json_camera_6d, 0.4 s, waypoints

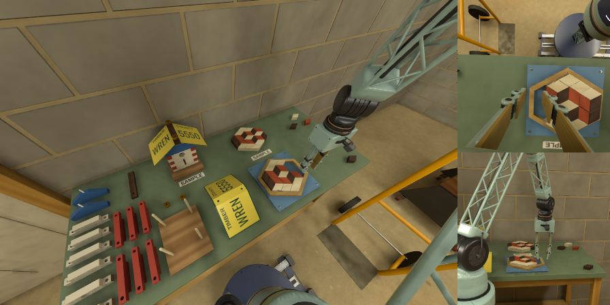R 378 62 718, 0 64 77, -92 30 -24, 46. Base. Camera 671, 0 -64 -77
{"arm": {"position": [0.378, 0.062, 0.718], "rotation": [0.385, 0.712, -0.588, -0.923, 0.297, -0.244], "gripper": 0.046}, "base": [0.000, 0.000, 0.000]}

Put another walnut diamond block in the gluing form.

{"arm": {"position": [0.525, 0.027, 0.748], "rotation": [-0.066, 0.771, -0.634, -0.998, -0.049, 0.044], "gripper": 0.046}, "base": [0.000, 0.000, 0.000]}
